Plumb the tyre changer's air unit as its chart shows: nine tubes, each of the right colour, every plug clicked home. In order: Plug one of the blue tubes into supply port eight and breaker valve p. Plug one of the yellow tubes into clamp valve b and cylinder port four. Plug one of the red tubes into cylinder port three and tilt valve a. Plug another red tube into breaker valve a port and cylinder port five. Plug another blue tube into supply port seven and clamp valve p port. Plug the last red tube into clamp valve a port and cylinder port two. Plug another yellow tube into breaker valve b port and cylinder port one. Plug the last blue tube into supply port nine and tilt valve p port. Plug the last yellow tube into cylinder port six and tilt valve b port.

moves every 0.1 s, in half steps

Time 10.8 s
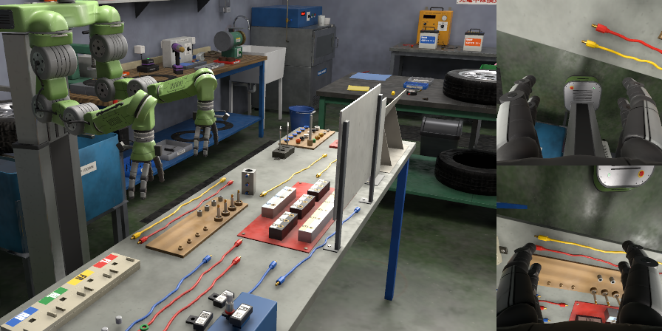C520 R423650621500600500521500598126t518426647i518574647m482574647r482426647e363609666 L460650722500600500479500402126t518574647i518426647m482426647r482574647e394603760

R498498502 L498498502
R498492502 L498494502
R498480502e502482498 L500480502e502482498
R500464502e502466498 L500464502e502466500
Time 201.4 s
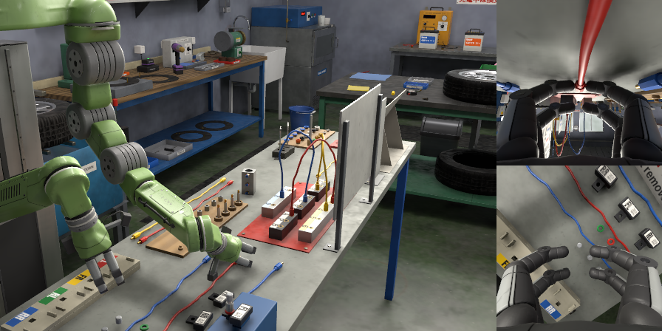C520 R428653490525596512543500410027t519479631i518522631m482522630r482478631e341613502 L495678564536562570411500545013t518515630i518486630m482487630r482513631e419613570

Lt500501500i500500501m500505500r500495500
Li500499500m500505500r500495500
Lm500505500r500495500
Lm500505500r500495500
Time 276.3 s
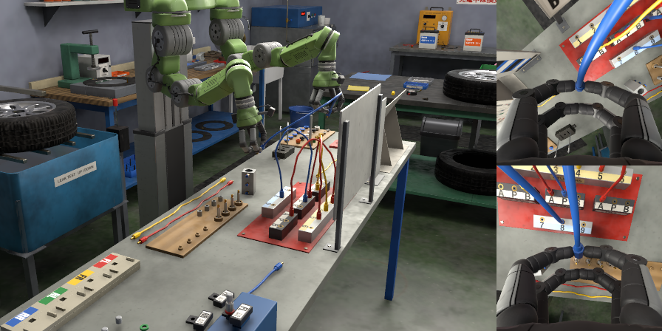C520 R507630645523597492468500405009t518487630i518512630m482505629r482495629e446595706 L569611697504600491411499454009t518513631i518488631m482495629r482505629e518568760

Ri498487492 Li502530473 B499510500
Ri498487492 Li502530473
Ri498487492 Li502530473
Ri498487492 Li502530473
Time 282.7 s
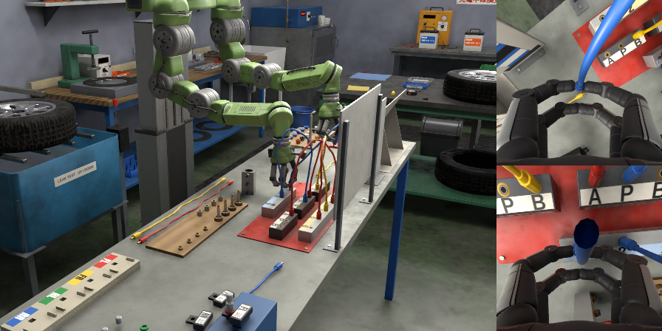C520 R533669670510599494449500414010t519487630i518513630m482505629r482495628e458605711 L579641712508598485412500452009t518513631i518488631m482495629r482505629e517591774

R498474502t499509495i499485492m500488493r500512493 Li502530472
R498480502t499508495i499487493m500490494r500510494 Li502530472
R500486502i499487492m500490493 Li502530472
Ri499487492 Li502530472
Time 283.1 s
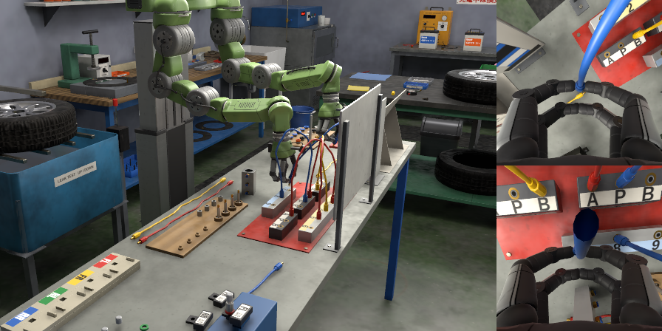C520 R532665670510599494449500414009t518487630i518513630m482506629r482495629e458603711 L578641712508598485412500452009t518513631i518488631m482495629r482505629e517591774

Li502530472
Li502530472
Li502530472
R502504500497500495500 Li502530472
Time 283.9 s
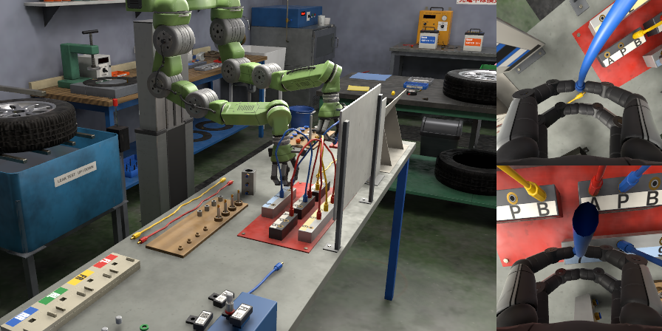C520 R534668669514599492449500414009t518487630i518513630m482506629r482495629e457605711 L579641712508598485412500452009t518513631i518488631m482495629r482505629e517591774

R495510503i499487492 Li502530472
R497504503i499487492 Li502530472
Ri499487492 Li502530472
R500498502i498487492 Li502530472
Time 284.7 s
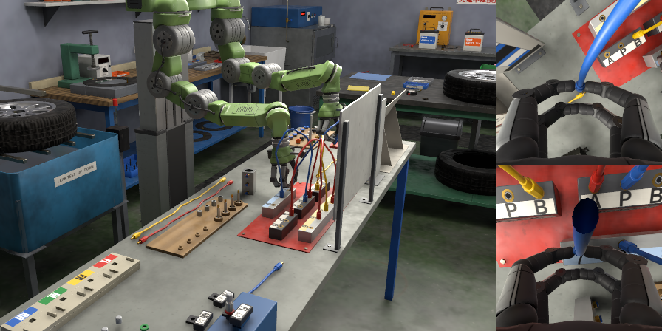C520 R534670669515599492449500414009t518487630i518513630m482506629r482495629e456606712 L579641712508598485412500452009t518513631i518488631m482495629r482505629e517591774

R495506503i498486492m500489492r500511493 Li502530472
R493504505502500502500t501510493i498483490m500486490r500514491 Li502530472
R492504506503500505500t501512491i498480487m500483487r500516488 Li502530472
R490504506503500507500t501514490i498478485m500481485r500519486 Li502530472
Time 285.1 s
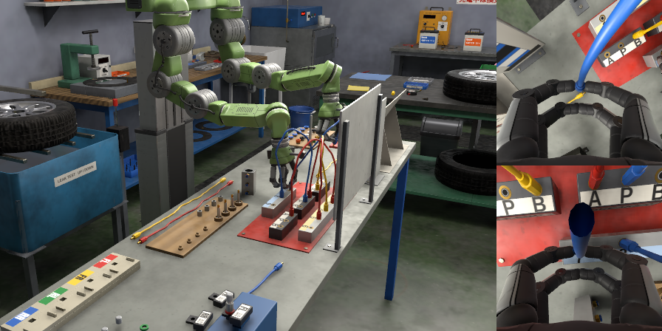C520 R533670669514599492449500414009t519487630i518513630m482506629r482495629e457606712 L578641712508598485412500452009t518513631i518488631m482495629r482505629e517591774

R492504506503500507500t500516488i498475482m500478482r500521483 Li502530472
R492506506503500507500t499518487i498473480m500476480r500524481 Li501530472
R495506505503500505500i499473479r500524480 Li501530472
R497506503i499473479 Li501530472
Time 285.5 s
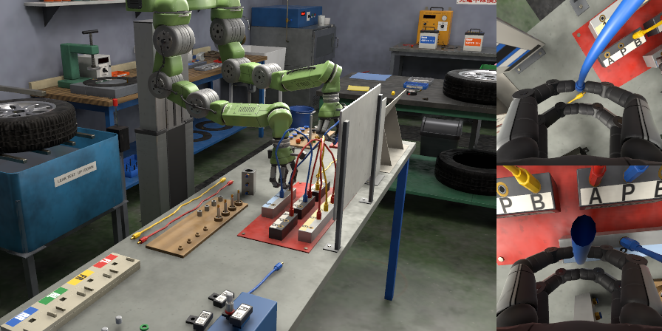C520 R533670670511599494449500414009t518488630i518513630m482506629r482495628e458605711 L579641712508598485412500452009t518513631i518488631m482495629r482505629e517591774

Ri499473479 Li501530472
R495506503t501518487i499473480 Li501530472
Ri498473480 Li501530472
Ri498473480 Li501530472
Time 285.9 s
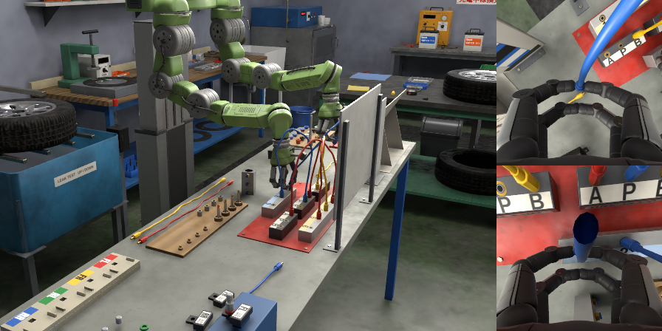C520 R533671670510599494449500414010t519488630i518513630m482506629r482495628e458605711 L578641712508598485412500452009t518513631i518488631m482495629r482505629e517591774

Ri498473480 Li501530472
R497504503i498473480 Li501530472
R497508505i499473480 Li501530472
R496514507i499472480 Li501530472
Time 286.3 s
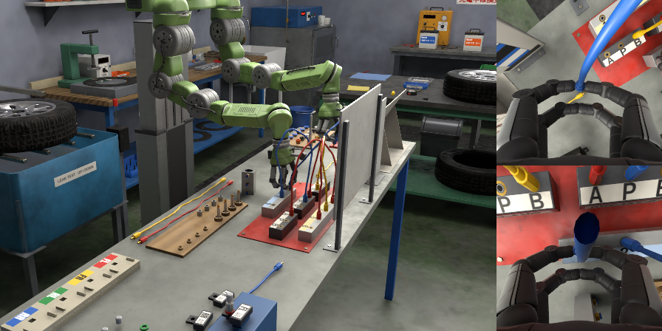C520 R533671670510599494449500414010t519488630i518513630m482506629r482495628e458605711 L578641712508598485412500452009t518513631i518488631m482495629r482505629e517591774

R494520509i499472480 Li501530472
R494524509i499472480 Li501530472
R492526508i499472480 Li501530472
R490526508i499472480 Li501530472
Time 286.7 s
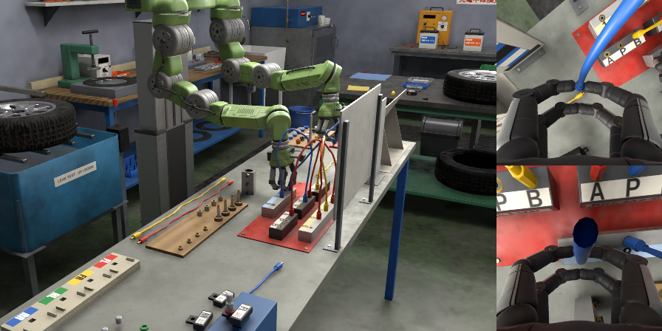C520 R532672670511599493449500414010t519488629i518513630m482506629r482495628e458606711 L578641712508598485412500452009t518513631i518488631m482495629r482505629e518591774

R492526508i499472479 Li501530472
R490524508 Li501530472
Li501530471
R490524508 Li501530471
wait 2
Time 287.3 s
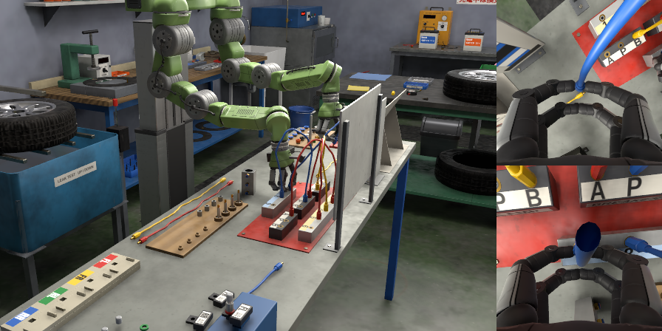C520 R532673670512599493449500414010t519488629i518514629m482506629r482495628e457607712 L578641712508598485412500452009t518513631i518488631m482495629r482505629e518591774

R492520508
R492514506
R494510507
R497504505
R497502505
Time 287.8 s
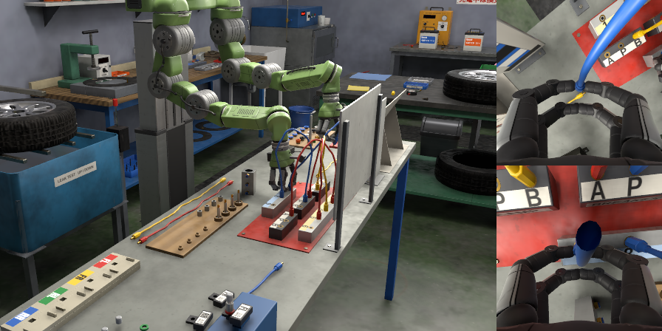C520 R532673670511599493449500414010t519488629i518513630m482506629r482495628e457606711 L579641712508598485412500452009t518513631i518488631m482495629r482505629e518591774

hold
hold
R498498502500500500500
hold
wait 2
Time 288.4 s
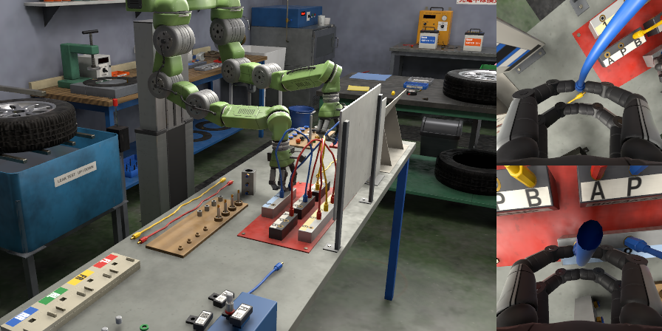C520 R532673670510599494449500414010t519488630i518513630m482506629r482495628e457606711 L579641712508598485412500452009t518513631i518488631m482495629r482505629e517591774

R499500504t499511492i500481488m500484489r500516489
R499502504t500502499i500496499m500497499r500503499
R499502506502500502500t500499500i500501500m500501500r500499500
R497504505t500498500m500502500r500498500
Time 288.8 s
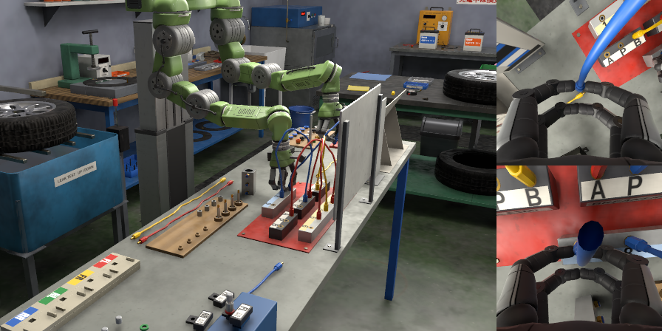C520 R532673670510599494449500414010t519488630i518514630m482507630r482494629e458606711 L578641712508598485412500452009t518513631i518488631m482495629r482505629e517591774

Rt500497500i500502500m500503499r500497499
Rt500496500i500503500m500503499r500497499
Rt500491501i500508501m500511501r500489501
Rt500488503i500512501m500512502r500487502
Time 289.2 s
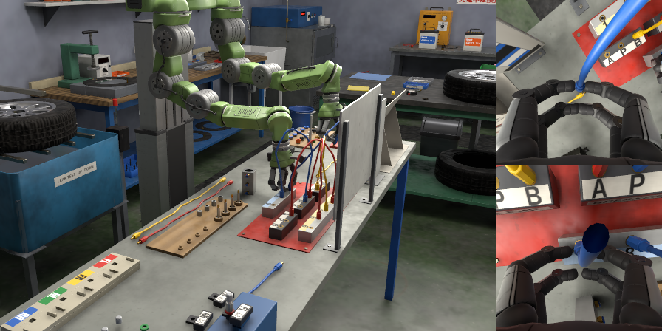C520 R532673671510599494449500414020t519482629i518517630m482513629r482488629e458606711 L579641712508598485412500452009t518513631i518488631m482495629r482505629e517591774

Rt500488503i500512501m500511502r500488502
Rt500491503i500511501m500506501r500494501
Rt499493502r500497500
Rt499496501r500499500
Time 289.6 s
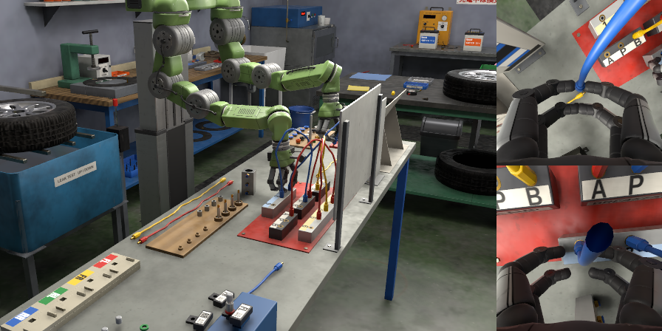C520 R532673671510599494449500414038t519474630i518528630m482521631r482479630e458606711 L578641712508598485412500452009t518513631i518488631m482495629r482505629e517591774

Ri500502501
Rt500503501i500498501
R495494505t500505501i500496501
R484478509498498498500t500505500
R470458514497500495500i500495500
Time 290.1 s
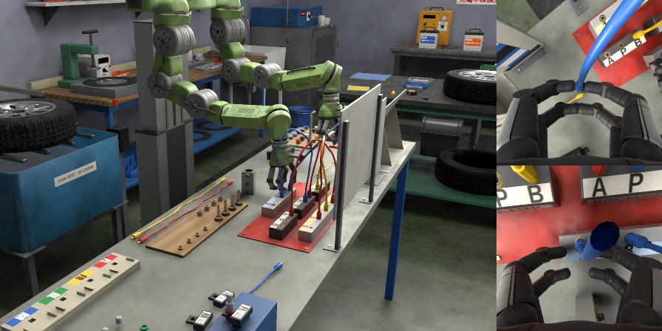C520 R531671671510599494449500414033t518477631i518526631m482521631r482479630e456606712 L579642712508598485412500452009t518513631i518488631m482495629r482505629e517591774

R447440525t500501499i500498499m500498499r500502499
R431432534500500500500t500504498i500493497m500492497r500508497
R425430534505500507500t500499500i500499500m500499500r500500501
R436442529506500510500t500500501i500499501m500502501r500498501
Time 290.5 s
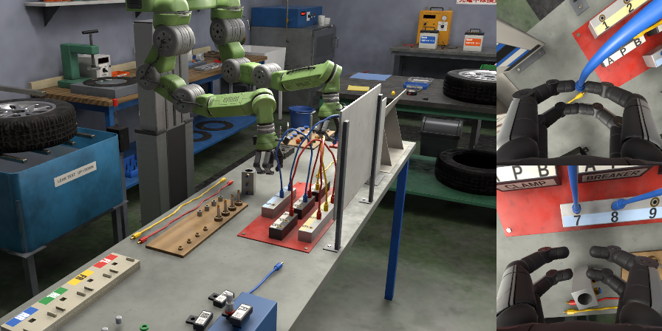C520 R518658677511599494449500414025t518480630i518521629m482517629r482483629e444602719 L578641712508598485412500452009t518513631i518488631m482495629r482505629e517591774

R466468515t500499501
hold
R498500500
hold
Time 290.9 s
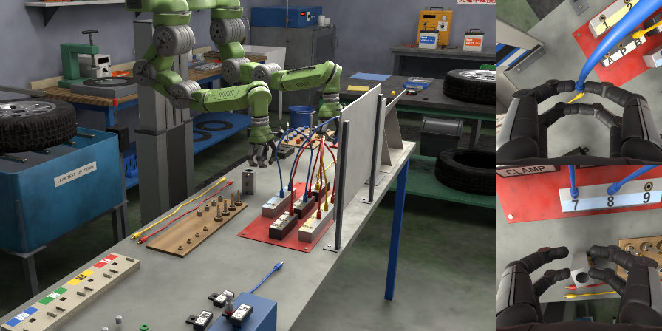C520 R514654679508600495449500414028t518479631i518522631m482521631r482479630e441599720 L579642712508598485412500452009t518513631i518488631m482495629r482505629e518591774

hold
hold
hold
R497498503
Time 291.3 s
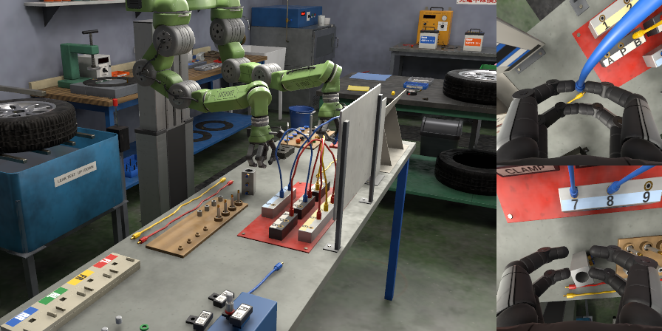C520 R513654679508600495449500414028t518479631i518522631m482521631r482479630e441599720 L578641712508598485412500452009t518513631i518488631m482495629r482505629e517591774

hold
hold
hold
hold
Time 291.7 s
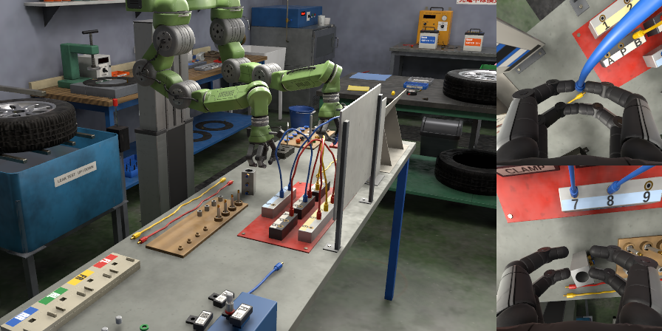C520 R514654679508600495449500414028t518479631i518522631m482521631r482479630e441599720 L579641712508598485412500452009t518513631i518488631m482495629r482505629e518591774

R498480502 L491506484495500497500
R497458495500498500500 L486514462489502493500
R492442472500496500500 L479522436482504490500
R487440446500494500500 L475528419474504486500
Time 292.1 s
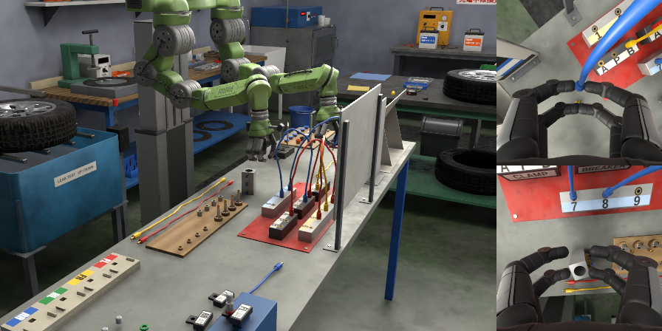C520 R513647677508600495450500413028t518479631i518522631m482521631r482479630e442599719 L576644704512597478411500454009t518513631i518488631m482495629r482505629e515594773

R482452424500494500500 L469534411471504485500
R476468413500494500500 L466538413471504485500
R471476411498496498500 L463552426481506492500
R468480415495498495500 L463566445
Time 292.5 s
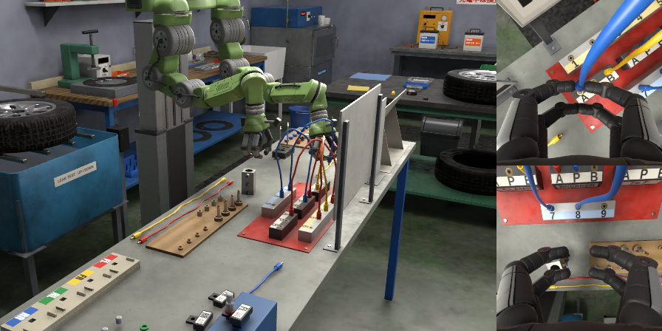C520 R508639659509599496454501411028t518479631i518522631m482521631r482479630e447596712 L570653685519590461410500457009t518513631i518488631m482495629r482505629e510601770

R473486430495500495500 L468560460500498500500
R480490451 L478544470502492500500
R489494477497500497500 L489522485500492500500
Re511546486
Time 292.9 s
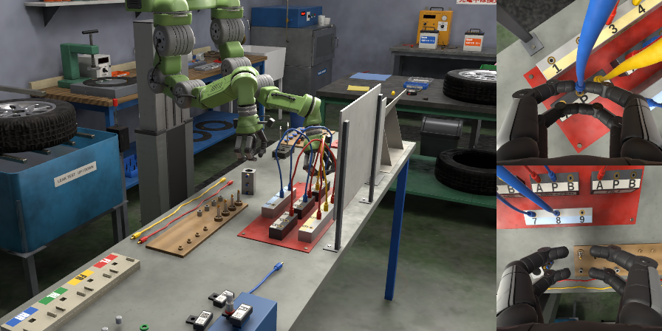C520 R504637647513599494454501411028t518479631i518522631m482521631r482479630e448596707 L566663678519591463411500454009t518513631i518488631m482495629r482505629e509601765

hold
L499496504
Re514542485
Re514542485
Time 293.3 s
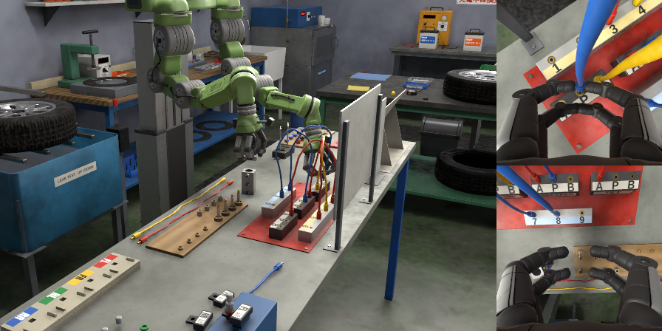C520 R504637647513599493454500411028t518479631i518522631m482521631r482479630e447596707 L566663678520591462412500453009t518513631i518488631m482495629r482505629e509601765

R500500500 L500500500
R502500500 L500500500
hold
hold
